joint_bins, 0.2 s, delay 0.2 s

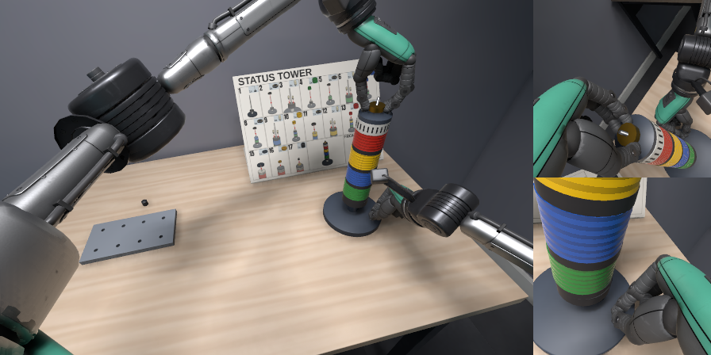R joints 67 31 -74 92 33 -54 79, 594 -4 790, 4 39 -92, 100 -7 2, 0, tips 14 43 123, 17 50 125, 6 45 63, -10 43 56, -22 42 51. L joints 99 23 -65 62 101 -83 -39, 607 45 1055, 1 0 -100, -19 98 0, 19, tips 19 -29 124, 23 -64 125, 5 -62 125, -10 -40 63, -21 -39 57. Torso joints 208. Base. Head 25 33. Camera 152 38 1264, 66 35 -66, 41 -91 -7

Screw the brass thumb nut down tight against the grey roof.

128 128 128 128 128 128 128 0 128 128 128 128 128 128 128 128 128 128 128 128 128 128 128 129 126 128 124 129 126 123 8 125 130 129 128 129 128 128 128 128 128 128 127 128 128 127 128 128 128 128 128 128
